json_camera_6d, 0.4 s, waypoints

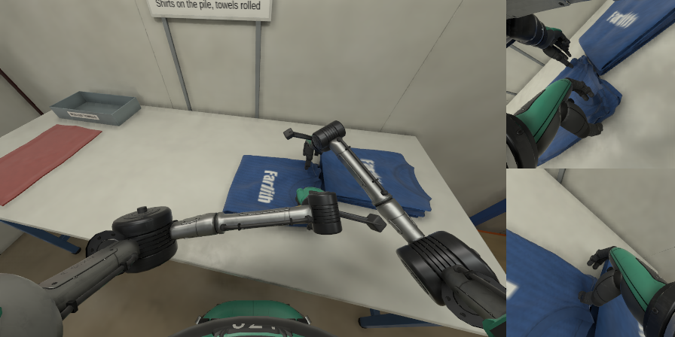R 206 -34 682, 0 68 74, 22 -72 66, 59, tips 15 10 124, 24 84 125, 6 84 125, -10 40 66, -22 39 60. L 171 138 531, 0 67 74, -26 72 -65, 59, tips 15 -10 124, 24 -84 125, 6 -84 125, -10 -40 66, -22 -39 59. Base. Head 0 43. Camera 1344, 0 -67 -74
{"right": {"position": [0.206, -0.034, 0.682], "rotation": [-0.976, -0.156, 0.149, 0.216, -0.721, 0.659], "gripper": 0.059, "thumb": [0.015, 0.010, 0.124], "index": [0.024, 0.084, 0.125], "middle": [0.006, 0.084, 0.125], "ring": [-0.010, 0.040, 0.066], "little": [-0.022, 0.039, 0.060]}, "left": {"position": [0.171, 0.138, 0.531], "rotation": [0.965, 0.192, -0.178, -0.262, 0.716, -0.648], "gripper": 0.059, "thumb": [0.015, -0.010, 0.124], "index": [0.024, -0.084, 0.125], "middle": [0.006, -0.084, 0.125], "ring": [-0.010, -0.040, 0.066], "little": [-0.022, -0.039, 0.059]}, "base": [0.000, 0.000, 0.000], "head": [0.001, 0.752]}

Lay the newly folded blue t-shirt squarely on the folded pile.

{"right": {"position": [0.214, -0.012, 0.705], "rotation": [-0.975, -0.161, 0.154, 0.222, -0.620, 0.752], "gripper": 0.059, "thumb": [0.015, 0.010, 0.124], "index": [0.024, 0.084, 0.125], "middle": [0.006, 0.084, 0.125], "ring": [-0.010, 0.041, 0.065], "little": [-0.021, 0.039, 0.060]}, "left": {"position": [0.179, 0.159, 0.551], "rotation": [0.966, 0.192, -0.175, -0.257, 0.800, -0.542], "gripper": 0.059, "thumb": [0.015, -0.009, 0.124], "index": [0.024, -0.084, 0.126], "middle": [0.007, -0.084, 0.125], "ring": [-0.010, -0.040, 0.065], "little": [-0.022, -0.039, 0.058]}, "base": [0.000, 0.000, 0.000], "head": [-0.001, 0.751]}
